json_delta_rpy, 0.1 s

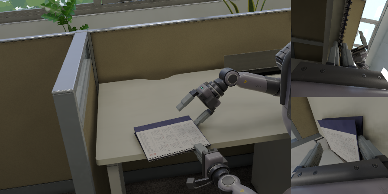R 344 -415 60, 79 12 -60, -60 -9 -80, 94. L 346 -271 6, 15 -99 -1, 0 -1 100, 11. Camera 581 556 618, -8 -90 -43, -99 12 -8

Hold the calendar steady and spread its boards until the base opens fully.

{"right": {"position": {"x": -0.2, "y": 0.1, "z": 2.6}, "rotation": {"roll": 0.6, "pitch": -2.4, "yaw": 0.0}}, "left": {"grip": 0.08}}
